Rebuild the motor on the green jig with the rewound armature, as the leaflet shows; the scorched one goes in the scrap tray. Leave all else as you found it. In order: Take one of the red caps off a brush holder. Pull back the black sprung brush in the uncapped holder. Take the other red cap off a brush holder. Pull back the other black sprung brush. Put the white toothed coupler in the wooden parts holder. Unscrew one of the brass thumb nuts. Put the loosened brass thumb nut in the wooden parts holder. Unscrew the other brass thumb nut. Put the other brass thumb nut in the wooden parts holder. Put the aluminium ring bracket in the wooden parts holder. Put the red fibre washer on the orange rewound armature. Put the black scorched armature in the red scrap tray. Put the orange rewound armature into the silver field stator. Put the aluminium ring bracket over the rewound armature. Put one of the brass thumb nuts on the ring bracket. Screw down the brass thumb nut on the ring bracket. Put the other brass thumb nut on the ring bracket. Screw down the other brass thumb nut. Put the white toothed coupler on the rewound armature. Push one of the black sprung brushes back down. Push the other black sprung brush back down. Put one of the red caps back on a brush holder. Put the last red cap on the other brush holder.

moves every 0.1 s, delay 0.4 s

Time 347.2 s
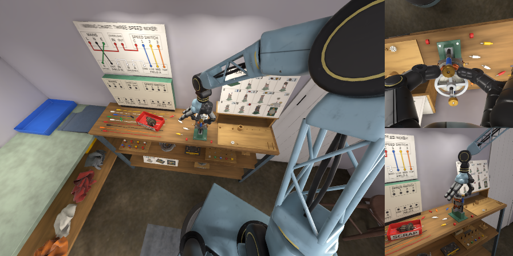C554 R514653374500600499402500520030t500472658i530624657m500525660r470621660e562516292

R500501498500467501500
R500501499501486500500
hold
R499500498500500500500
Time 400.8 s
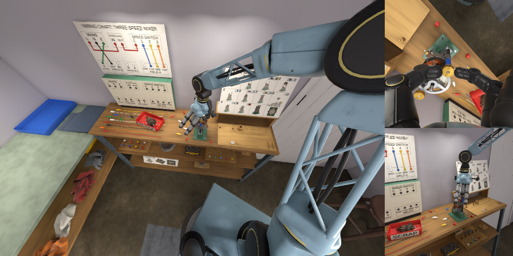C554 R514653374500600500414500448020t500476657i530624658m500519658r470623658e569518295

R500501500500546499500t500504499i500492505m500493498r500492505
R500501499500546499500t500503499i500492505m500495498r500492505
R501501499500546500500t500502499i500492505m500496498
R501501499500537500500t500502499i500493504m500497499r500496502
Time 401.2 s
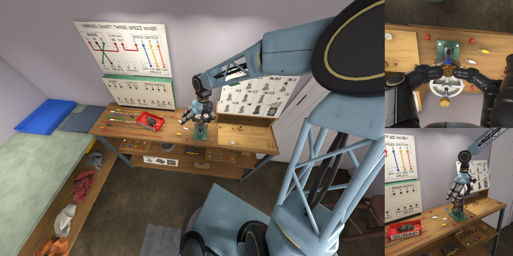C554 R514653374500600500401500516017t500478657i530614666m500517658r470613666e562516292

R500501499500519500500t500501500i500498501m500498499r500499500
Ri500504497r500502498
Rt500501500i500508495r500507496
Ri500510494m500498500r500508495
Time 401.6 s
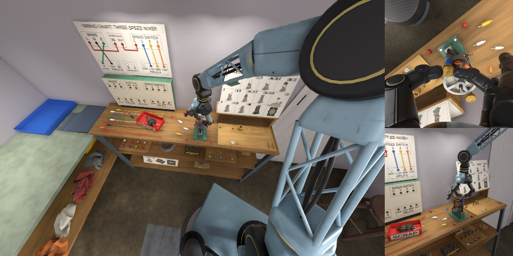C554 R514653375500600500434500575018t500477657i530604672m500519659r470605672e555515290

R500501499500499500500t500501500i500503498m500499500r500503498
R500501499500496500500t500501500i500495503m500499500r500495502
R500501499500486500500t500499500i500493504m500500499r500494504
R499501499500470500500m500501500
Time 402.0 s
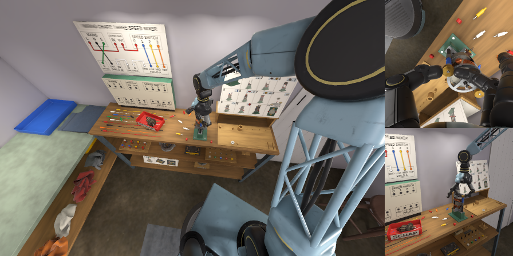C554 R514653375500600500448500585020t500476658i530603672m500519660r470604672e554515289

R499501499500459500500t500498500
R499501499500454500500t500498500m500502500r500499500
R500500499500454501500t500495500m500504500
R500500498500454501500m500504500
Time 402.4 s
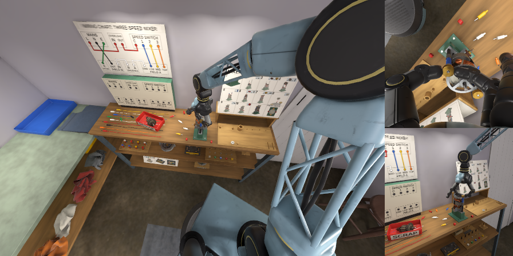C554 R514653375500600499440501580020t500476658i530605671m500520660r470605671e555515290

R500501498501453500500t500498500i500505497r500505497
R499501498501453500500i500513492r500512493
R499500499500453500500t500501500i500514491r500513491
R500500499500453500500i500513491r500513491
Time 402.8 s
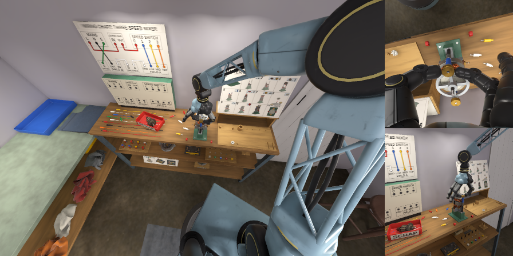C554 R514653375500600499404501528026t500473658i530603672m500522660r470603672e560516292

R500501498500458500500i500510492r500510492
R499501498500476500500r500507494
Ri500504496
R499501499500500500500
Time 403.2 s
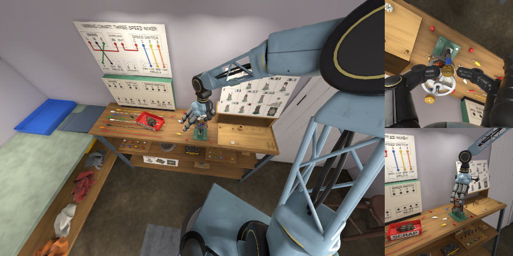C554 R514653374501600500409501459031t500471658i530614666m500525660r470613666e567518294

R500501499r500501499
Rt500503500m500498500
R500500499500503500500t500505500m500495500
R500500499500505500500t500501500m500498500
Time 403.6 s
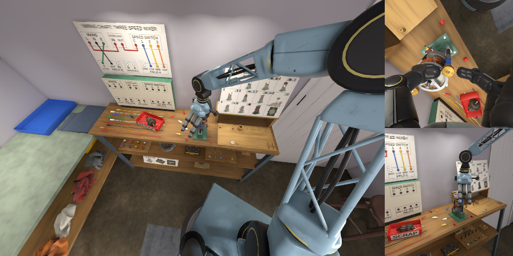C554 R514653374501600500432501427030t500472658i530623658m500525660r470623658e571519296

R500500499500507500500t500507497i500497503m500488494r500497503
R499500499500514500500t500516492i500495504m500476486r500494505
R499500499500529500500t500520489i500492506m500470481r500493506
R499500500500542500500t500515492i500492506m500477487r500492506
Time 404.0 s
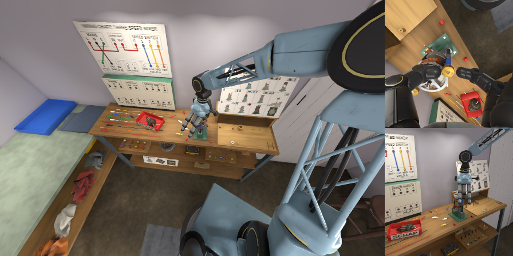C554 R514653374500600500430500428026t500474658i530624657m500523660r470624657e571519296

R499500500500547500500t500512495i500492506m500481491r500492506
R500500500500547500500t500509497i500492505m500486494r500492506
R500501500500546499500t500505498i500492505m500491496r500492505
R500501499500546499500t500503499i500492505m500494498r500492505
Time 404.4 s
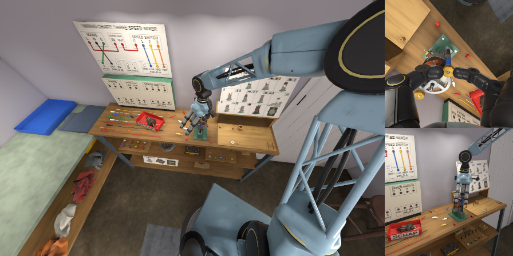C554 R514653374500600500415500447016t500478656i530619661m500518658r470619661e569518295

R500501499500546500500t500502499i500493504m500496498r500492505
R500501499500546500500t500501499i500493504m500497499r500492505
R500501499500546500500t500501500i500495503m500498500r500494503
R500501499500539500500i500499501m500498500r500499500
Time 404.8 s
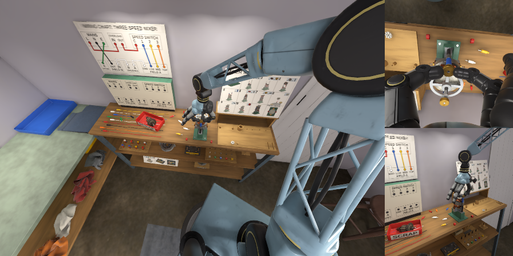C554 R514653375500600500401500514017t500478657i530609668m500518659r470610668e562516292

R500501499500522500500t500501500i500505498m500499499r500506497
Rt500501500i500508496r500510494
Ri500509495m500499499r500510494
Ri500507495m500497499r500508495
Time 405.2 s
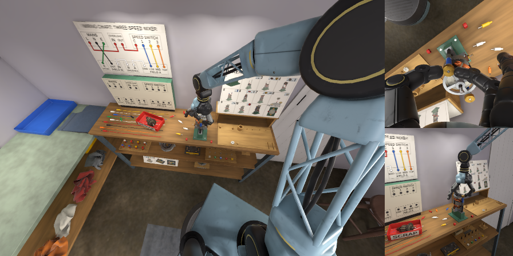C554 R514653375500600499426500568019t500477657i530602672m500520659r470601673e555515290

R499501499500499499500i500502499m500498499r500502499
R499501499500496499500t500501500i500497502m500499500r500496503
R499501499500487500500t500499500i500495503m500501500r500494504
R499501498500472501500
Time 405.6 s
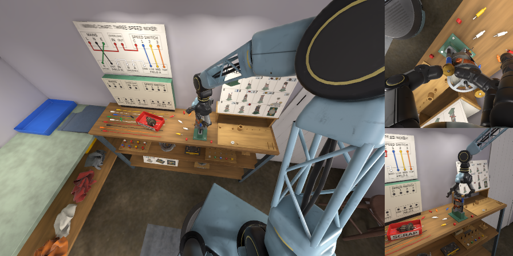C554 R514653375500600499448500586021t500476658i530608669m500521659r470608669e554515289

R500501498501460500500t500498500m500501500r500498501
R499501499501454500500m500502500
R499500499500454500500t500497500m500503500
R500501499500454500500i500506496m500503500r500506496
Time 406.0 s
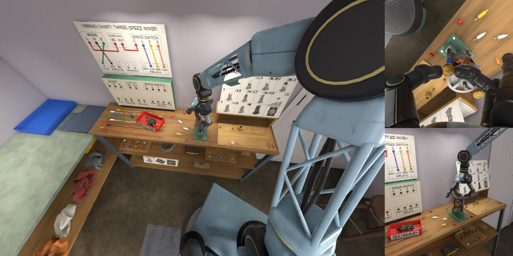C554 R514653375500600499441501581022t500476658i530608669m500521660r470608670e555515290

R500501499500454500500i500508495r500508494
R500501498500453500500i500511492r500512492
R500500499500452501500i500511492r500511492
R500500498500452501500i500509493r500508493
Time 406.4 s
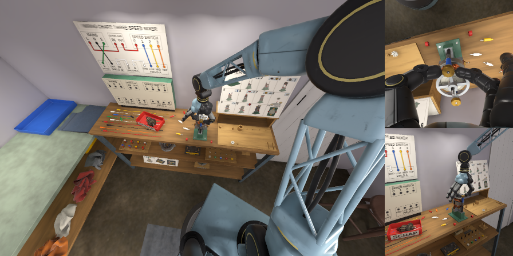C554 R514653374501600500404501529026t500474658i530606670m500523660r470606671e560516292

R500500498500457500500i500506495r500504496
R499501499500475500500i500503497r500505496
R499501499500492500500i500502498r500505496
hold
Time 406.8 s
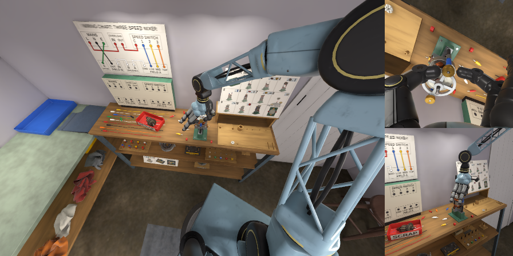C554 R514653374500600500408500460029t500473658i530618662m500525660r470620662e567518294

Rr500503497
Rt500502500m500498500
R499500499500502500500m500499500
R499500499500505500500t500507497i500497503m500489495r500498502
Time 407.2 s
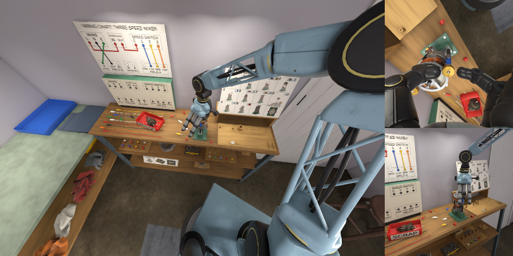C554 R514653374500600500432500427030t500472658i530624657m500525660r470621660e572519296

R500500499500508500500t500501500i500501500m500499500r500501499
R500501499500513500500m500500501
R499500499500527500500t500508497i500497503m500488495r500498502
R499500500500541500500t500516491i500493506m500474484r500493506
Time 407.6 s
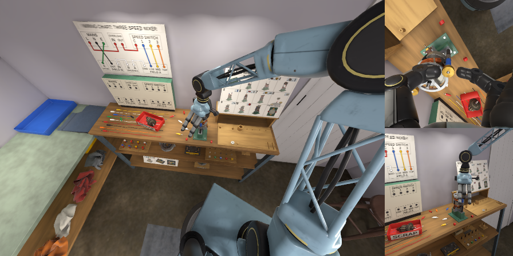C554 R514653374500600500431500428027t500473658i530624657m500524660r470624657e571519296

R499500500500547499500t500519489i500492506m500471481
R500500499500547499500t500514492i500492506m500478486r500492506
R500500499500546500500t500513495i500492506m500480490r500492506
R500500499500546500500t500509497i500492505m500485493r500492506
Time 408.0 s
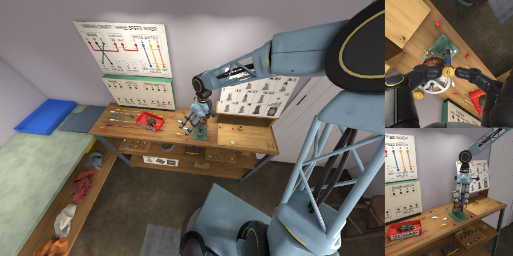C554 R514653374500600500416500446021t500476657i530624658m500520659r470624657e569519295

R500500500500546500500t500506499i500492505m500490497r500492505
R500501500500546499500t500503499i500492505m500493497r500492505
R501501499500547499500t500502499i500492505m500495498r500492505
R500502498500541500500t500501500i500492505m500497499r500492504
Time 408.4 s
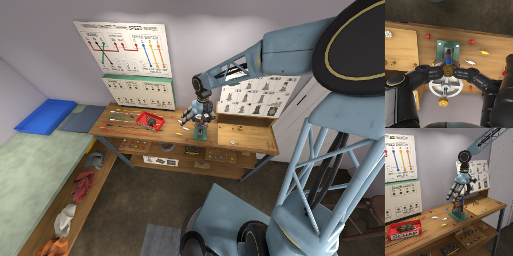C554 R514653374500600500401500512016t500479656i530614666m500518658r470614665e562516292

R500502498500524500500t500501500i500496502m500497499r500497502
Ri500501499m500498499r500501499
Rt500501500i500506496m500499500r500505497
Rt500501500i500509495r500507495
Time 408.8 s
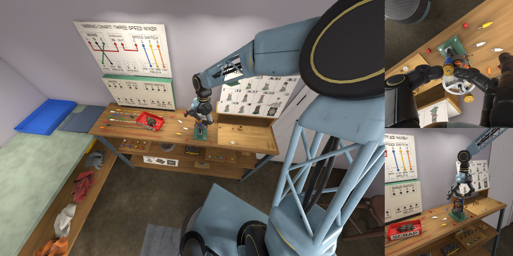C554 R514653375500600499431501573018t500478657i530604672m500519659r470605672e555515290

R498502498501498500500t500500501i500505497m500499500r500504497
R498502498500495500500t500501500i500497502m500499500r500498501
R499502498500488500500t500499500i500493504m500500499r500495503
R499503498500473500500m500501500
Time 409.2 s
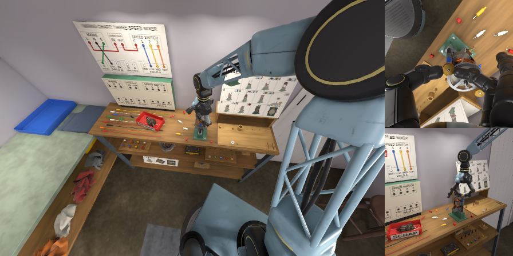C554 R514653375500600499449501586019t500477657i530602673m500519659r470603673e554515289

R499502498500460500500t500499500m500501500
R499502498500454500500t500499500m500501500r500499501
R499501499500453500500t500496500m500503500
R499500498500453500500
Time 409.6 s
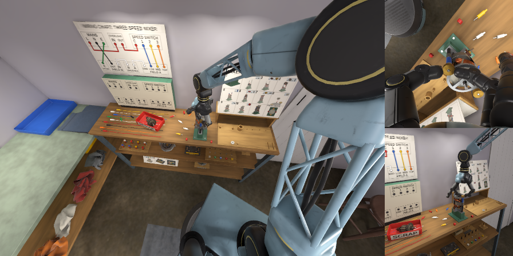C554 R514652375500600499445500583020t500477658i530605672m500520660r470605671e554515289

R499500499500453500500
R500501499500453501500t500499500i500512493m500502500r500511493
R500501499500453501500i500516490r500516490
R500500498500453500500i500515490r500516489
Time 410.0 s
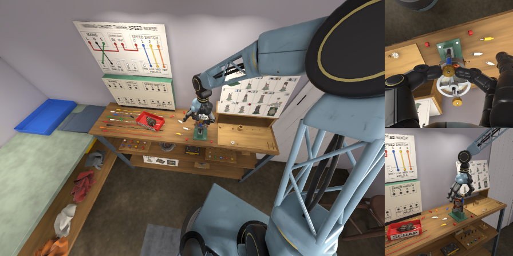C554 R514653374500600500405501531024t500475657i530600674m500522659r470602673e560516292

R499500498500456500500i500512491r500512491
R500501498500472500500i500509492
hold
Ri500503497r500504496
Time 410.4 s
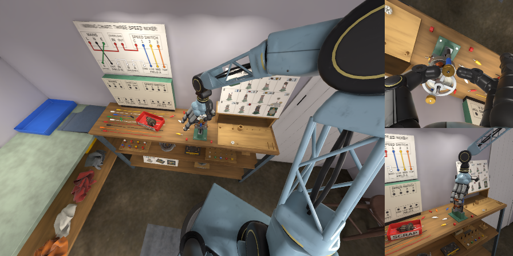C554 R514653374500600500408500462029t500472657i530610669m500525660r470611668e567518294

hold
Rt500502500m500499500r500503497
R499500499500502500500t500505500m500496500
R499500500500504500500t500506498i500503498m500491496r500503497
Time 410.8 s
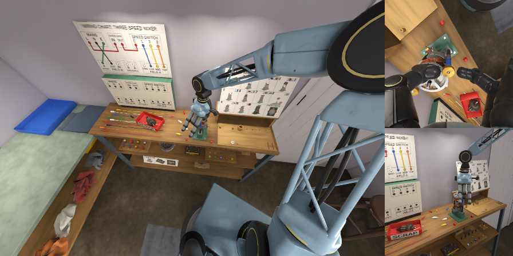C554 R514653374501600500432500427030t500472657i530620661m500525660r470621660e571519296

R499501500500507500500t500500501i500504496m500500501r500504496
R500501499501512500500m500501501
R499500499501526500500t500506497i500499501m500489495r500503498
R499500499500540500500t500515492i500493506m500475486r500499501
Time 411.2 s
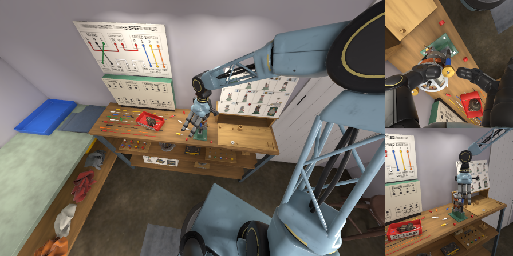C554 R514653374501600500431500428027t500474657i530621660m500524660r470621661e571519296

R499500499500546500500t500519489m500471482r500495504
R500500500500547500500t500514493i500492506m500478488r500491507
R501500500500547500500t500512495i500492506m500481491r500491506
R501501500500546499500t500509497i500492506m500485494r500492506
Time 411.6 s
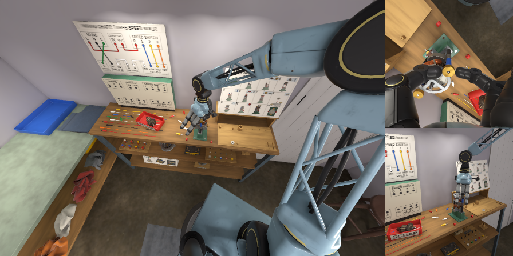C554 R514653374500600500417500445022t500475658i530624657m500520659r470620661e569518295

R500501500500546499500t500506498i500492505m500490496r500492505
R500502499500547500500t500504499i500492505m500492497r500492505
R501502498500547500500t500503499i500492504m500495498r500497502
R500502497500542499500t500502499i500492504m500496498r500497502
